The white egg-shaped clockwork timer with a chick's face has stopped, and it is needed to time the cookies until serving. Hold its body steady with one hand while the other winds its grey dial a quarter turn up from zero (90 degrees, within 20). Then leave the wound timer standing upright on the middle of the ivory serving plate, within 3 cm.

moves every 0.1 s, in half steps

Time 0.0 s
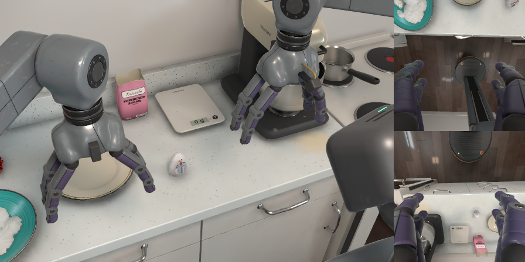C542 R545647422500600500408500460151t522413676i522587676m478587676r478413676e645580386 L459655380500600500592500540152t522588676i522412676m478412676r478588676e413606286

Rt500501500i500499500m500499500r500501500 Lt500499500i500501500m500501500r500499500
R504514499503496505500t500509500i500491500m500491500r500509500 L507506517t500491500i500509500m500509500r500491500
R511536496510492514500t500512500i500488500m500488500r500512500 L515514543502498500500t500488500i500512500m500512500r500488500
R517554497512488522500t500511500i500489500m500489500r500511500 L525522567504498503500t500489500i500511500m500511500r500489500
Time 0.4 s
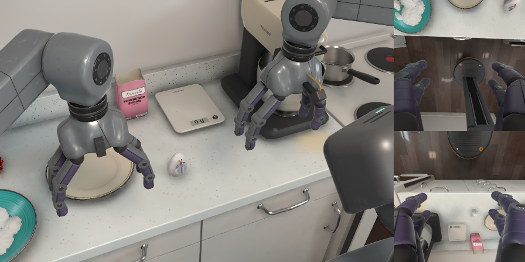C542 R546652422493600505410496456135t522423676i522577676m478577676r478423676e650583385 L461657386500600501591500541136t522578676i522422676m478422676r478578676e414605290

R520560499514486527500t500508499i500490499m500490499r500510499 L533526581504498503500t500492500i500511500m500511500r500489500
R518560499516486527500t500505500i500489500m500489500r500511500 L536528587504496503500t500495500i500511500m500511500r500489500
R512558500518484527500t500505500i500489500m500489500r500511500e574592480 L533532589506496503500t500495500i500511500m500511500r500489500e529482578
R508556501516484527500t500506500i500488500m500488500r500512500e569602477 L530534586506496501500t500494500i500511500m500511500r500489500e532486574
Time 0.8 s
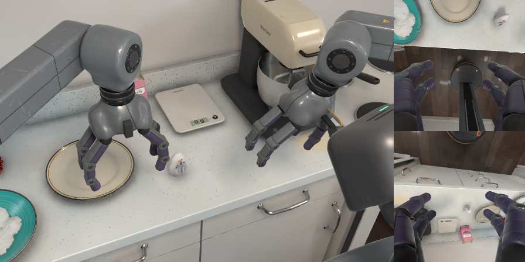C542 R548666422471595514419483445115t522430676i522565676m478565676r478435676e667600381 L468664406498600503590501543116t522570676i522435676m478435676r478565676e419601308

R508554503516486525500t500508500i500489500m500489500r500511500e562606472 L530532586506496501500t500493500i500511500m500511500r500489500e534494573
R505552505518486525500t500508500i500489500m500489500r500511500e555610465 L532534587508496503500t500492500i500511500m500511500r500489500e536500573
R505550509516484527500t500508500i500488500m500488500r500512500 L532534587508496503500t500492500i500510500m500510500r500490500e539502570
R502548511516484527500t500509500i500488500m500488500r500512500 L532536587508496501500t500491500i500505500m500505500r500495500
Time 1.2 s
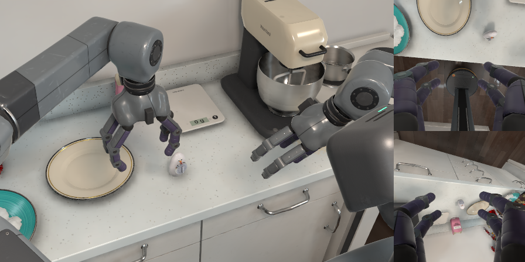C542 R549677424450584520430475433092t522440676i522551676m478551676r478449676e679624374 L475671426496600506589501546094t522560676i522447676m478447676r478553676e427600326

R498546514516486527500t500509500i500488500m500488500r500512500 L530538586508496501500t500491500i500504500m500504500r500496500
R495542517516486527500t500509500i500495500m500495500r500505500 L528538584508494503500t500491500
R493542517516486527500t500509500i500495500m500495500r500505500 L528540584508494503500t500500499i500507500m500507500r500493500
R492540521518486527500t500511500i500496500m500496500r500504500 L530544584510494504500t500492499i500518498m500518498r500482498
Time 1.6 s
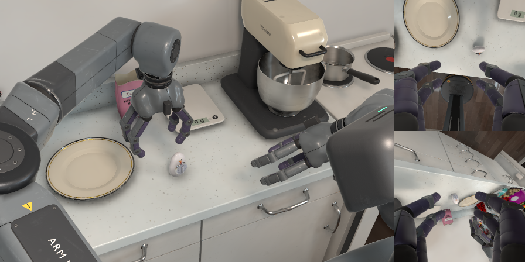C542 R546686428431569522445470422072t522452676i522543676m478543676r478457676e684646363 L481680445493599509587501550082t522553676i522452676m478452676r478548676e438604342

R492536525518486527500t500501500i500497500m500497500r500503500 L531546582510494504500t500497500i500504500m500504500r500496500
R489534527516486527500t500506499i500487498m500487498r500513498 L527548578510494504500t500497500i500495500m500495500r500505500
R487532528516486527500t500504500i500499500m500499500r500501500 L524550571511494504500
R484528534518486527500t500508499i500492498m500492498r500508498 L522552561511492504500t500501500
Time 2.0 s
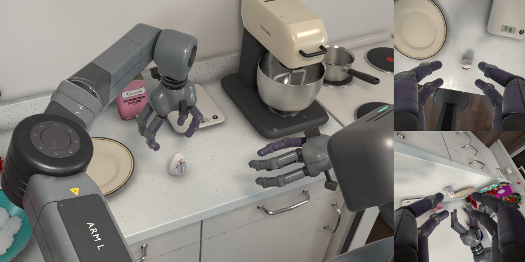C542 R543693434416551521461471413058t522458676i522535675m478535675r478465675e684657357 L487691462490598514584501554079t522549676i522452676m478452676r478548676e451611354

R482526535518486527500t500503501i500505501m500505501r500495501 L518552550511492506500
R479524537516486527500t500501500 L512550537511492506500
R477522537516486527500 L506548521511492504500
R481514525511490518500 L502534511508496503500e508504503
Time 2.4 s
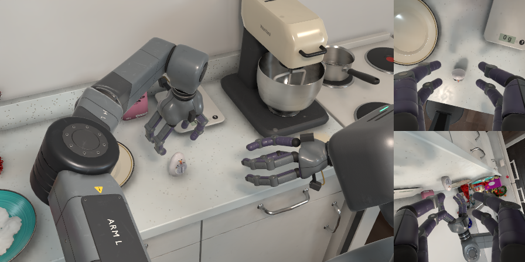C542 R538698442406531516476475406059t522460676i522539676m478539676r478461676e674679355 L489703469485597520581500559080t522549676i522451676m478451676r478549676e458617360

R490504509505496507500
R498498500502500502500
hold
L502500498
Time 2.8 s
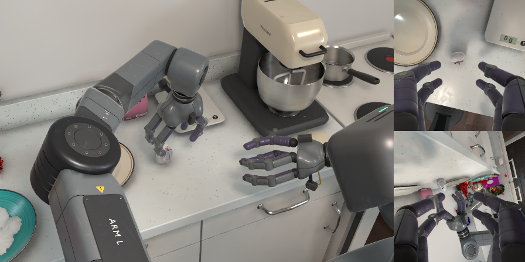C542 R538697442405529515478476406060t522460676i522539676m478539676r478461676e671684354 L489703469485597521581500559080t522549676i522451676m478451676r478549676e459617360

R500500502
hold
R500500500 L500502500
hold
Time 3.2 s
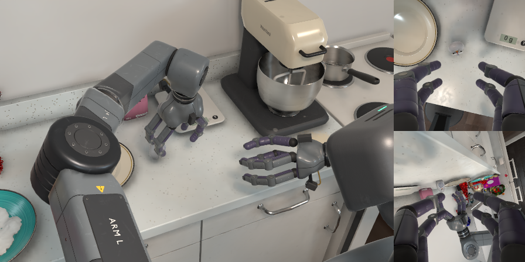C542 R538698443405529515477475406060t522460676i522539676m478539676r478461676e672683354 L489703469485597521581500559080t522549676i522451676m478451676r478549676e459617360

hold
hold
R492502511t500505500i500495500m500495500r500505500 L478502521500494500500t500495500i500505500m500505500r500495500
R484502520 L456506541500488500500
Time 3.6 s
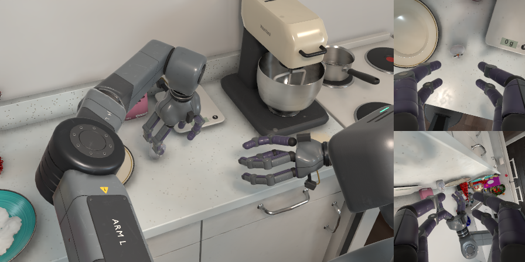C542 R536698444405529515477475406056t522463676i522537676m478537676r478463676e671684355 L486703472484597520579500562076t522547676i522452676m478452676r478548676e460618361

R481504525i500495500m500495500r500505500 L449510550500482500500t500495500i500505500m500505500r500495500
R483504526502500502500t500505500i500495500m500495500r500505500 L451512550500480500500i500503500m500503500r500497500
R484502524t500506499i500490498m500490498r500510498 L456508545502478500500t500498500i500502500m500502500r500498500
R482502523t500501500i500497499m500497499r500503499 L468508535502476502500t500495499i500508499m500508499r500492499
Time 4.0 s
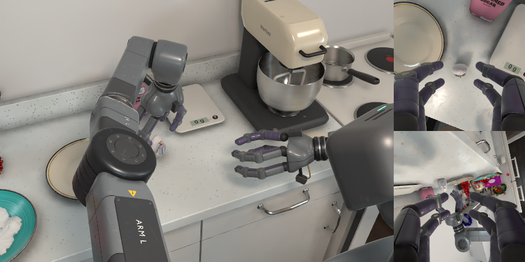C542 R532699450405527515478476405041t522469675i522529675m478529675r478471675e666687360 L475706482482597517568500574068t522544676i522456676m478456676r478544676e471628366

R481504525502498500500t500500501i500501500m500501500r500499500 L478518525502480502500t500499500i500501500m500501500r500498500
R481504525t500499501i500503501m500503501r500497501 L485540516502488502500
R481504525500500502500 L488554510
R484504524 L495554505i500499500m500499500r500502500
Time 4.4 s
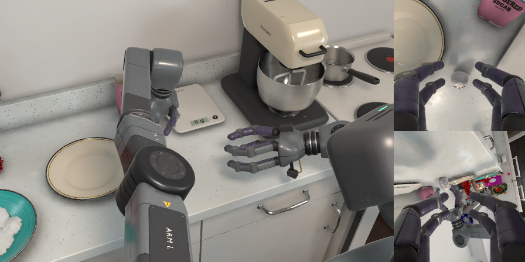C542 R528700455405526514479476405044t522468676i522531676m478531676r478469676e661690365 L472715485480597515562500579066t522543676i522458676m478458676r478542676e486640369

R485502518 L498544500
R487500516502500500500 L500534498e501528494
R490502512 L500522500502500500500e494526497
L500512502e498518498
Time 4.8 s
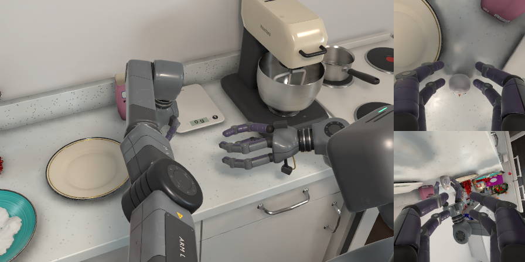C542 R525700459404526514480477405044t522468676i522531676m478531676r478469676e657691368 L472722485479597516562500578066t522543676i522458676m478458676r478543676e489646369

R498500502
hold
hold
hold
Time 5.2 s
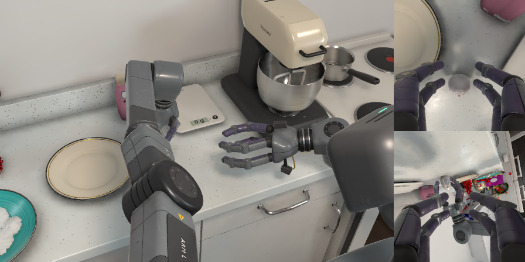C542 R525700459404526514479477405044t522468676i522531676m478531676r478469676e657691369 L472722485480597516562500578066t522543676i522458676m478458676r478543676e489647369

Rt500503500i500497500m500497500r500503500 L502498500t500498500i500502500m500502500r500498500e488492500
R498502502t500506500i500495500m500495500r500505500 Lt500489500i500511500m500511500r500489500e480484499
R496502501i500495500m500495500r500505500 Lt500488500i500512500m500512500r500488500
R494500499t500506500i500495500m500495500r500505500 Lt500489500i500511500m500511500r500489500
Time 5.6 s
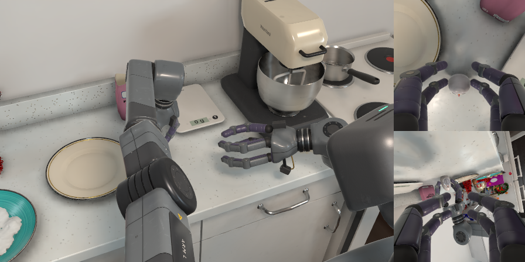C542 R525700459404526514479477405034t522474676i522527676m478527676r478473676e656691369 L472721485479597516562500578047t522532676i522467676m478466676r478535676e486645369

R494500499t500501500i500499500m500499500r500501500 L498500500t500496499i500507499m500507499r500493499
R494502501t500506498i500492498m500492498r500508498 L498498500t500491497i500515495m500517495r500483495
R489502502t500502500i500497500m500497500r500503500 L498484500t500486495i500523492m500527491r500473491
R486502502t500506498i500493498m500493498r500507498 L500468498498496498500t500489496i500517494m500524492r500476492
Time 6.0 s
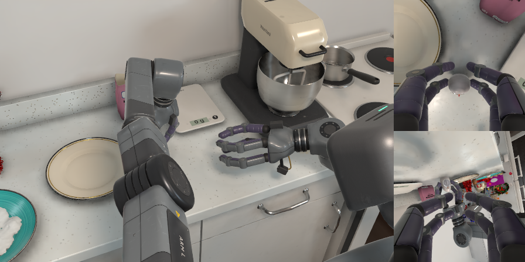C542 R523701459404526514480476405024t522478675i522522675m478522675r478478675e655692370 L472719485480597516562500579016t522520672i522485670m478468676r478533675e485644369

R486504502t500499501i500501501m500501501r500499501 L503458492497488493500t500496499i500506498m500521494r500479494
R484504501 L509456485496478489500t500511504i500483506m500504500r500496500
R479504503 L510454479494472487500i500482507r500495501
R477506504 L515458472492470486500m500506500r500494500
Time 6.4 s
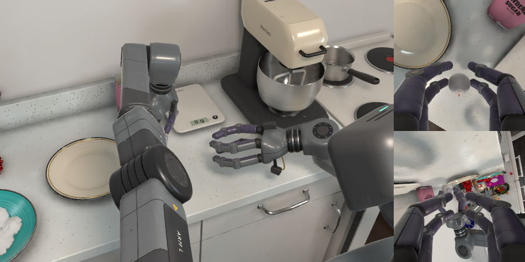C542 R518702460404526514480477405026t522478676i522522676m478522676r478478676e652693371 L474710482486598510547498588035t522528675i522474675m478466676r478534677e484639369

R477506504e491504505 L522464465492470486500r500492500e454434494
R475504502e484506509 L527470458493470485500m500508500r500491499e443436488
R475506502 L532474453493472485500m500509499e442448482
R477506502 L535482451494474487500m500510498r500490498e442464482
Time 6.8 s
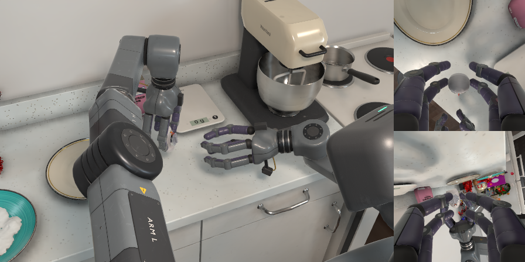C542 R513703461404526514480477405026t522477676i522522676m478522676r478478676e648695373 L481704472495600503526498597039t522529675i522471676m478466678r478533677e473625366

R481504503 L534490457494478489500m500511497r500490497e456478484
R486504502 L528494464493482491500m500512497r500489497e470486487
R492502501 L516498478m500512497r500488497
L506500491498498498500m500513497r500487497
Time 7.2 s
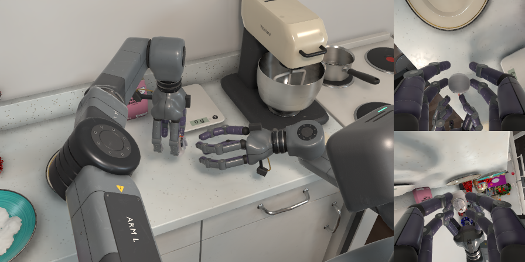C542 R510704461404526514479477405026t522477676i522522676m478522676r478478676e646695375 L487703466499600500515500599039t522529675i522471676m478467677r478533677e465620363

L500500498m500514496r500487496
Lr500486496
Lm500515496r500485496
R500500500t500503500i500498500m500498500r500502500 Lm500515495r500485495
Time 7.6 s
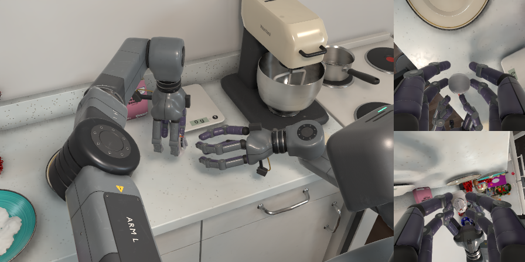C542 R510704461404526514479477405026t522477676i522522676m478522676r478478676e646695375 L487703466500600500515500599039t522529675i522471676m478467677r478533677e465620363

R489504502500500502500t500505500i500495500m500495500r500505500 Lm500516495r500484495
R477510502502502502500t500506500 Lm500517495r500483495
R471512503502502502500t500505500i500495500m500495500r500505500
R473508503t500505500i500495500m500495500r500505500 Lm500518495r500482495
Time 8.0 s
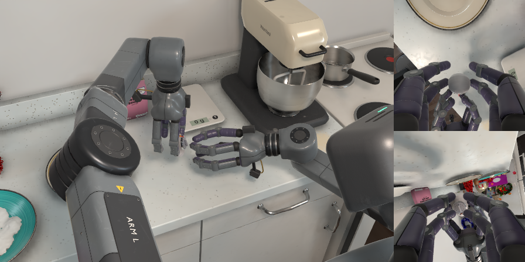C542 R505706462404524515479477405014t522484676i522517676m478517676r478483676e642697375 L487703466500600500515500599039t522529675i522471676m478467676r478533676e465620363

R479506503t500505500i500495500m500495500r500505500 Lr500481495
R484504501t500505500i500495500m500495500r500505500 Lm500519494
R492502501t500505500i500495500m500495500r500505500 Lm500520494r500480494
R498500502t500505500i500495500m500495500r500505500 Lr500479494
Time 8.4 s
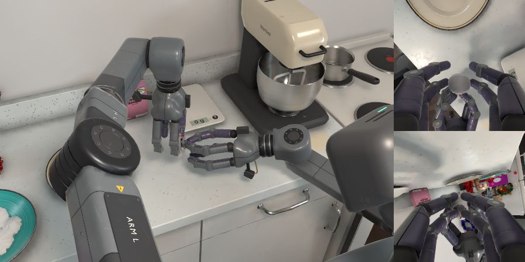C542 R502707462404524515479477405002t522490676i522512676m478512676r478488676e639698376 L487703466500600500515500599039t522529675i522471676m478468676r478533676e465620363

Rt500505500i500495500m500495500r500505500 Lm500521494
Rt500501500i500498500m500498500r500502500 Lr500478494
R500500498500500502500t500504498i500494498m500495498r500505498 Lm500522493r500477493
R499500496487504504500t500506497i500491496m500492496r500508496
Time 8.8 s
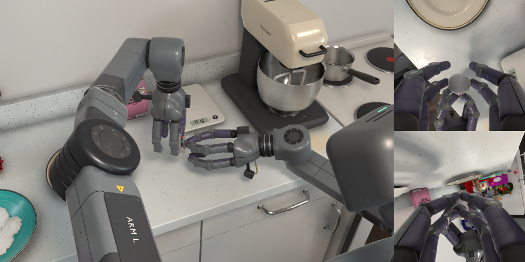C542 R502707462404524515479475406000t522493676i522509676m478508676r478492676e639699376 L487703466500600500515500599039t522529675i522471676m478468676r478533676e465620363

R497498493473508505500i500492496 Lm500523493r500476493
R497496493466508506500t500504499i500495498m500497499r500504499 Lm500524493r500475493
R499496494464508506500t500503499i500496498r500503499
R497496493462508506500m500497499 Lm500525492r500474492
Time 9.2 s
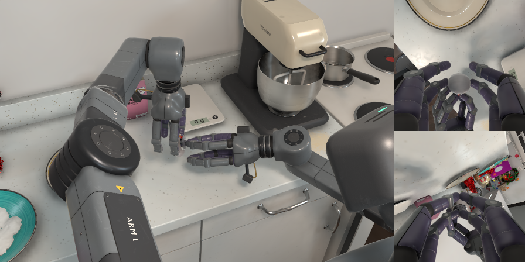C542 R502706461404524515474450417000t522493676i522509676m478508676r478492676e641697376 L487703466500600500515500599039t522529675i522471676m478468676r478533676e465621363

R497496493462508506500
R497496493464510506500 Lm500526492r500473492
R497496495464510506500t500502498i500496498
R497494495464508506500 Lm500527492r500472491
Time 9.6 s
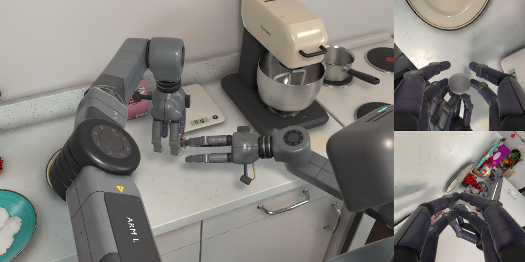C542 R502705460404524516472428437000t522493676i522509676m478508676r478492676e643695378 L487703466500600500515500599039t522529675i522471676m478468676r478533676e465621363

R497494495464508506500 Lr500471491
R499494496464508508500 Lm500528491
R499494496462508508500 Lr500470490
R496494497462510506500 Lm500529491
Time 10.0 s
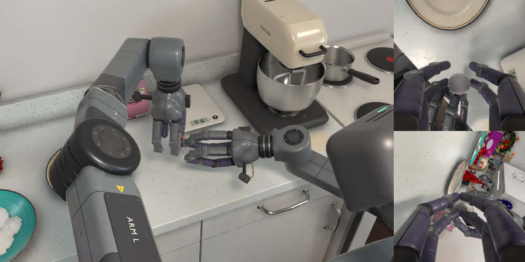C542 R501704459404523515472412462000t522493675i522509675m478508676r478492676e645693379 L487703466500600500515500599039t522529675i522471676m478468676r478533676e465621363

R496492497464510506500 Lr500469490
R498492498464508506500 Lm500529490r500468489
R498494498464508506500 Lm500530490
R498492500464508506500 Lr500467489
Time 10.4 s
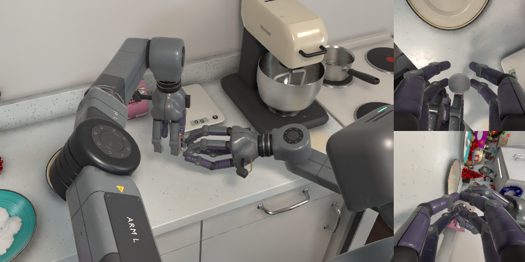C542 R501703458404524515475404490000t522493675i522509675m478508676r478492676e646690381 L487703466500600500515500599039t522529675i522471676m478468676r478533676e465621363

R498492500464508506500e501494506 Lm500531490
R498494502464510506500 Lm500531489r500466488
R498494502464510506500t500502499 Lm500532489
R498492502462508506500 Lr500465487
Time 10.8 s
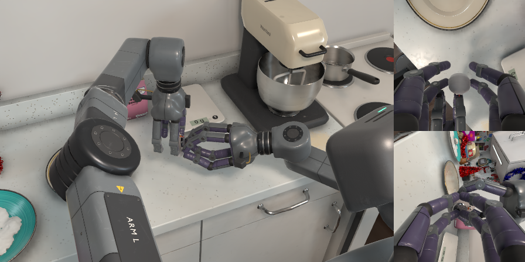C542 R500701458404524515479404519000t522493675i522509675m478508676r478492676e647688382 L487703466500600500515500599039t522529675i522471676m478468676r478532676e465621363

R498494502462508506500 Lm500533489
R498494502464510506500i500497499 Lr500464487
R498494502466510506500 Lm500534488
R500496500477506504500 L500498498r500463486
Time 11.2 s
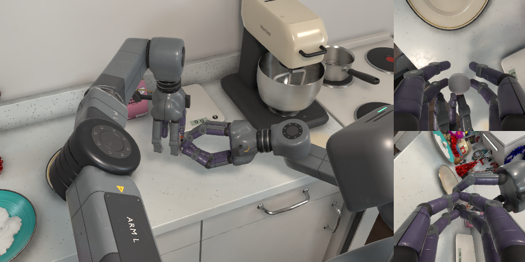C542 R500700459404524516485412545000t522492675i522509675m478508676r478492676e648685385 L487703466500600500515500599039t522529675i522471676m478468676r478532676e465621363

hold
Lm500535487r500463485
Lr500462485
Lm500536487
Rt500494501i500505500m500504500r500496500 Lr500461485
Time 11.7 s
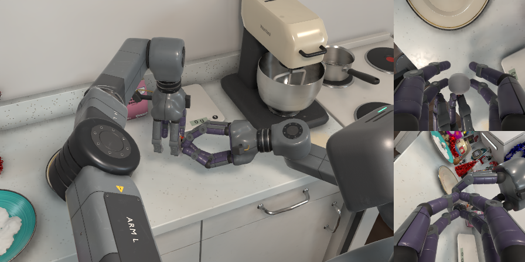C542 R500700459404524516486413547000t522492675i522509675m478508676r478492676e648685385 L487703466500600500515500599039t522529675i522471676m478468676r478532676e465620363

Rt500481502i500524502m500523502r500477502 Lm500537486r500461484
R504498499t500460501i500537501m500536501r500462501
R506496499t500467500i500537500m500535500r500465500 Lr500460484
R515494496t500476499m500524499r500476499 Lm500538485r500460483
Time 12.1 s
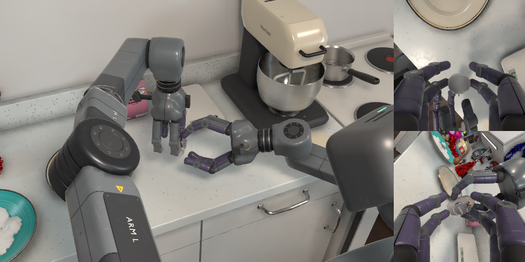C542 R501699459404524516486413547062t522459677i522540677m478538677r478461677e649684385 L487703466500600500515500599039t522529675i522471676m478468676r478532676e465620363

R525494494t500491499i500511499 L498500500r500459483
R542490491 L478500500502504502500m500539485
R555486489 L451500502501510504500m500539484
R561482488t500501500i500499500 L428498504503516507500m500540484r500458482
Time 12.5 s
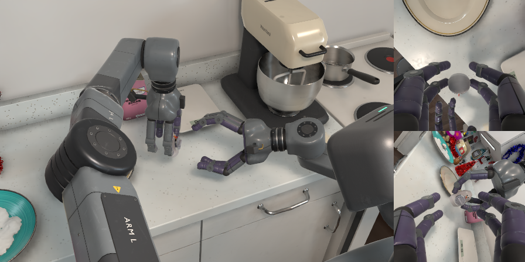C542 R510697457404524516486413547081t522450676i522550676m478549676r478451676e656681381 L481703466498600501519500598039t522529675i522471676m478468676r478532676e463621363

R561482488t500501500 L416500504503520507500
R554484491 L408502503503520507500m500541483
R546486494 L410506503503520507500
R529490495 L410506505505520509500
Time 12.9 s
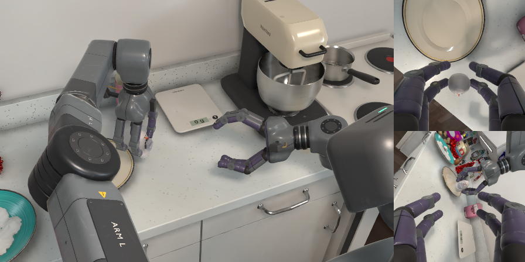C542 R522694456404524516486413547080t522450676i522550676m478549676r478451676e666675375 L461704467493600503534499594039t522529675i522471676m478468676r478532676e457622360

R511496498500498502500 L410506503505522509500m500542482r500457481
L414510504505524509500
L418516504505524509500
L429520502504524511500
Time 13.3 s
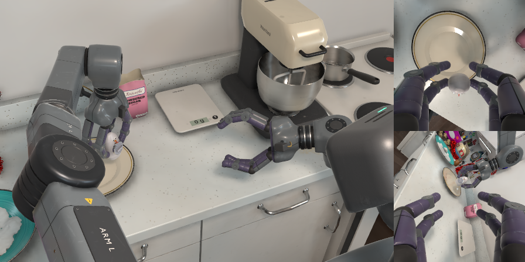C542 R524693455404524515486413547080t522450676i522549676m478549676r478451676e666675374 L442706468488599508550499586039t522529675i522471676m478468676r478532676e452624357

L441522502504524511500m500543481
L453528502503518507500
L458536499501508504500
L470540499
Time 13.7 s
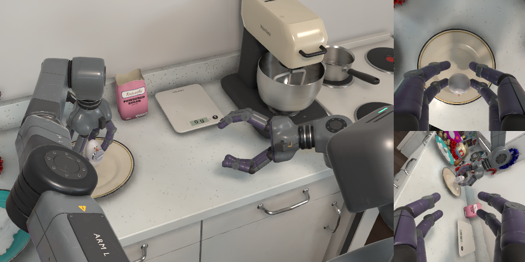C542 R524693455404524515486413547080t522450676i522549676m478549676r478451676e666675374 L430713468484598512562501579039t522529675i522471676m478468676r478532676e449628356

L484538501
L494532501
L500522500
L502512498
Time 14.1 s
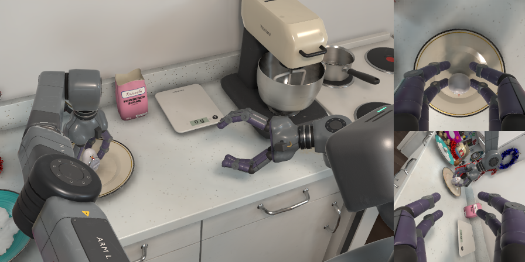C542 R524693455404524515486413547080t522450676i522549676m478549676r478451676e666675374 L428720468484598512561501579039t522529675i522471676m478468676r478532676e450633357

hold
L500504500
hold
hold
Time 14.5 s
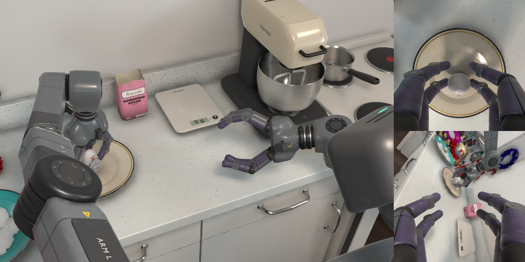C542 R524693455404524515486413547080t522450676i522549676m478549676r478451676e666675374 L428720468483598512561501579039t522529675i522471676m478468676r478532676e450633357

Lt500508501i500492500m500536485r500465485
Lt500516500i500483500m500527488r500474488
Lt500516500i500483499m500523489r500478489
Li500488500m500520491r500480491
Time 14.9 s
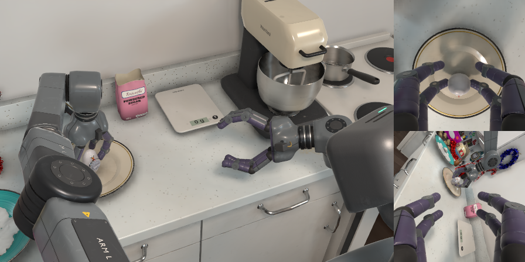C542 R524693455404524515486413547080t522450676i522549676m478549676r478451676e666675374 L428721468483598512561501579069t522544676i522456676m478468674r478532674e450633357

Li500495500m500518492r500482493
Lm500515494r500485495
Lm500513495r500487496
Lm500510497r500490497
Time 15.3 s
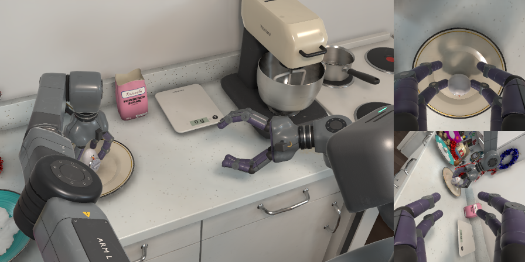C542 R524693455404524515486413547080t522450676i522549676m478549676r478451676e666675374 L428721468483598512561501579074t522546676i522454676m478467673r478533673e450633357

L500498500m500508498r500492498
Lm500505499r500495499
Lm500502500r500497500
Lm500500501r500499500
Lm500498502r500502501
Lm500496502r500504501
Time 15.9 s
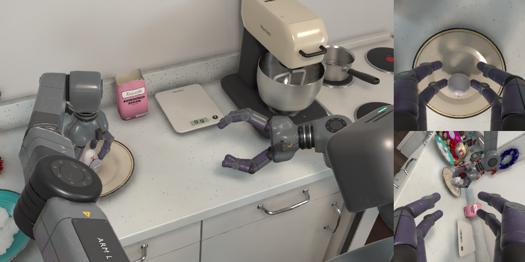C542 R524693455404524515486413547080t522450676i522549676m478549676r478451676e666675374 L428721468483598512561501579074t522546676i522454676m478465674r478535674e450633357

Lm500494502r500506502
Lm500491501r500509501
Lm500491501r500509501
hold
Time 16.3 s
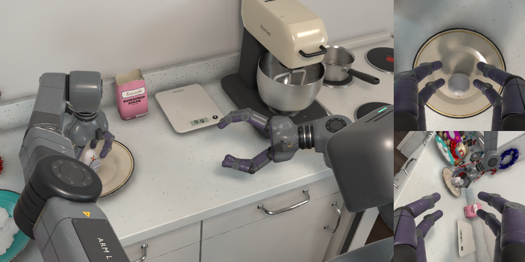C542 R524693455404524515486413547080t522450676i522549676m478549676r478451676e666675374 L428721468483598512561501579074t522546676i522454676m478456676r478544676e450633357

hold
Lr500502500
L500494500
L500482500
L500464500
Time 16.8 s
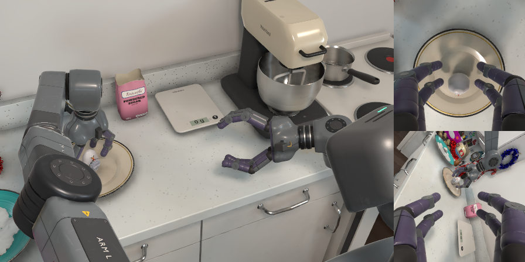C542 R524693455404524515486413547080t522450676i522549676m478549676r478451676e666675374 L428719468483598512561501579074t522546676i522454676m478454676r478546676e450632357

L500442498
L498424498
L498408500
L500400500
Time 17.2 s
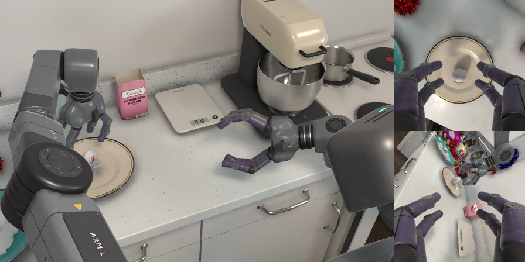C542 R524693455404524515486413547080t522450676i522549676m478549676r478451676e666675374 L428703468483598512561501579074t522546676i522454676m478454676r478546676e448624355

L502404500
L500418498
L500436498
L500458500
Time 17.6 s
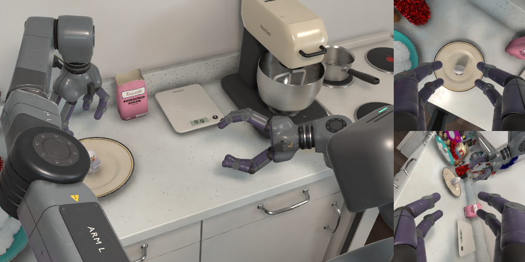C542 R524693455404524515486413547080t522450676i522549676m478549676r478451676e666675374 L428684468483598512561501579074t522546676i522454676m478454676r478546676e449616354

L500482502
hold
hold
hold
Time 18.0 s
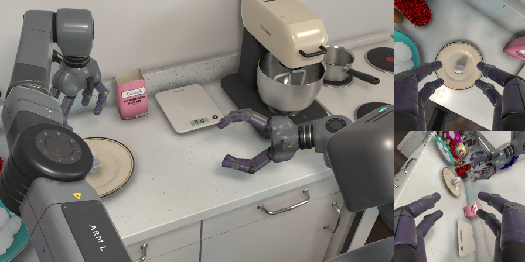C542 R524693455404524515486413547080t522450676i522549676m478549676r478451676e666675374 L428682468483598512561501579074t522546676i522454676m478454676r478546676e450616355

hold
hold
L498498498
hold
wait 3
